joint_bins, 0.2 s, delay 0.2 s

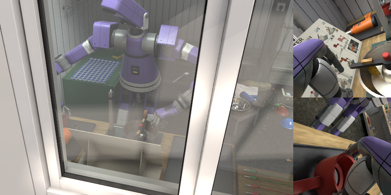R joints 31 56 -16 77 99 -97 -147, 365 -362 58, 30 30 -91, -72 70 -1, 76, tips 16 2 124, 24 94 125, 6 93 125, -10 41 60. L joints 72 78 -74 111 116 -33 -51, 428 221 174, 13 -22 -97, -49 84 -26, 23, tips 15 -20 124, 15 -73 125, 7 -44 74, -10 -40 66. Torso joints 492. Base. Camera 1659 399 1087, -84 -17 -51, -22 97 5

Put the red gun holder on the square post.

128 131 131 133 131 126 132 164 128 128 128 128 128 128 128 128 128 128 128 128 128 128 128 128 128 128 128 63 128 128 128 128 128 128 128 128 128 128 128 128 128 128 128 128
